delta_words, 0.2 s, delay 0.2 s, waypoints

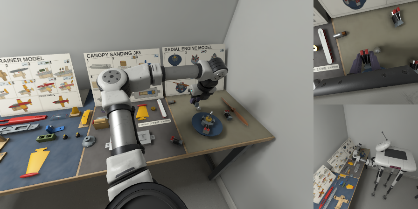R 203 414 475, -7 95 30, 97 -1 24, 24. Base. Head -11 43. Camera 496, 0 68 73, 100 0 0

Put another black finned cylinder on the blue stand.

R right 27 up 16 near 58 cw 2 close 24 B500500500 E502499
